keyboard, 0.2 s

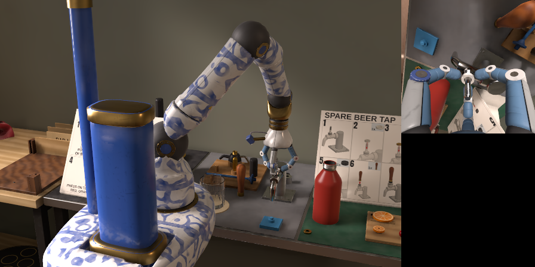R 237 666 1498, 0 100 0, 38 0 92, 29, tips 0 -23 132, 20 11 132, -19 11 132. Base. Camera 786, 0 34 94, 100 1 0

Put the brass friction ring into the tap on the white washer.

> z4
